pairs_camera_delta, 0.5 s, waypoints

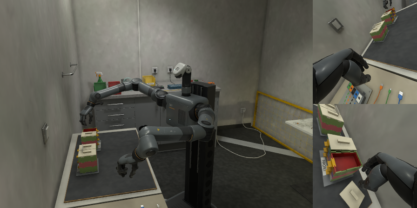R -543 150 1899, 1 95 30, -63 24 -74, 29, tips 16 24 124, 26 69 125, 6 69 125, -13 40 66. L -136 332 1142, -8 93 36, 92 21 -34, 18, tips 17 -29 123, 25 -64 125, 6 -64 125, -13 -40 67. Base. Camera 1681, -1 -96 -29

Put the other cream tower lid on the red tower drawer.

R: position x=-18 y=+76 z=+77 rotation rx=+0.1 ry=+16.3 rz=+4.9 grip=+1 thumb thumb_x=+0 thumb_y=-1 thumb_z=+0 index index_x=+0 index_y=+0 index_z=+0 middle middle_x=+0 middle_y=+0 middle_z=+0 ring ring_x=+0 ring_y=+0 ring_z=-1 | L: position x=+0 y=+0 z=+0 grip=+1 thumb thumb_x=+0 thumb_y=+0 thumb_z=+0 index index_x=+0 index_y=+0 index_z=+0 middle middle_x=+0 middle_y=+0 middle_z=+0 ring ring_x=+0 ring_y=+0 ring_z=+0 | base forward=+0 left=+0 turn_left=+0.0
